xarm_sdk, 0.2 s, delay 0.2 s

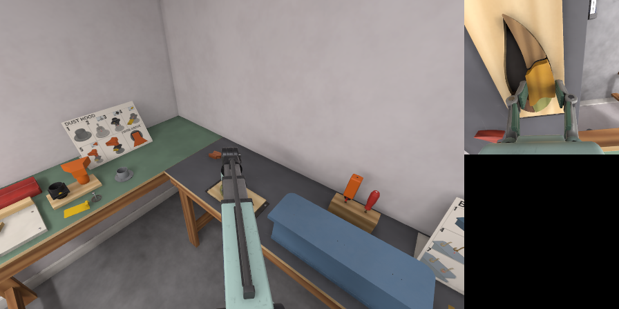R 483 -440 55, 0 0 -100, 14 99 0, 49. Base. Camera 11 103 822, 52 -61 -60, -76 -65 0
arm.set_servo_cartesian([483.4, -440.4, 54.7, 180.0, -0.3, 172.0])
arm.set_gripper_position(436)
base.move(0.0, 0.0, 0.0)

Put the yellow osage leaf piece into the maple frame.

arm.set_servo_cartesian([483.3, -440.2, 42.8, 180.0, -0.2, 172.0])
arm.set_gripper_position(322)
base.move(-0.1, 0.0, 0.0)
